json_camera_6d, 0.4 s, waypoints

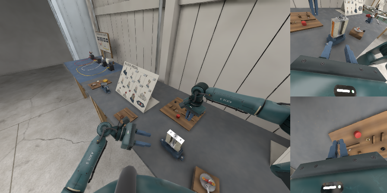R 268 132 598, 0 79 61, -55 -51 66, 9. L 15 212 472, 94 29 17, -5 62 -78, 40. Base. Camera 548, 0 -80 -60
{"right": {"position": [0.268, 0.132, 0.598], "rotation": [-0.836, 0.337, -0.433, -0.549, -0.508, 0.664], "gripper": 0.009}, "left": {"position": [0.015, 0.212, 0.472], "rotation": [0.336, -0.725, -0.601, -0.052, 0.623, -0.781], "gripper": 0.040}, "base": [0.000, 0.000, 0.000]}

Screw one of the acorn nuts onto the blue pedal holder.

{"right": {"position": [0.237, 0.110, 0.546], "rotation": [-0.523, 0.521, -0.675, -0.852, -0.317, 0.416], "gripper": 0.000}, "left": {"position": [0.014, 0.212, 0.472], "rotation": [0.336, -0.725, -0.601, -0.052, 0.623, -0.781], "gripper": 0.040}, "base": [0.000, 0.000, 0.000]}
